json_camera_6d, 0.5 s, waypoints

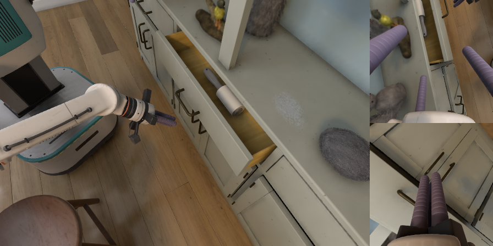R -45 -3 736, 74 26 62, -63 60 50, 8. L -105 -413 638, 47 80 38, -87 49 5, 116. Camera 1134, 2 -53 -85
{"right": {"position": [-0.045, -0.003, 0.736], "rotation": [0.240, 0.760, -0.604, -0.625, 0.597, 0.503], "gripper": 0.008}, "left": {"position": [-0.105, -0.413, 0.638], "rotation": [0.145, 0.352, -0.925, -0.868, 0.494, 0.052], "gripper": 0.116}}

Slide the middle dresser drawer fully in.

{"right": {"position": [-0.028, -0.078, 0.670], "rotation": [0.258, 0.762, -0.594, -0.659, 0.588, 0.469], "gripper": 0.000}, "left": {"position": [-0.105, -0.413, 0.638], "rotation": [0.144, 0.352, -0.925, -0.868, 0.495, 0.053], "gripper": 0.116}}
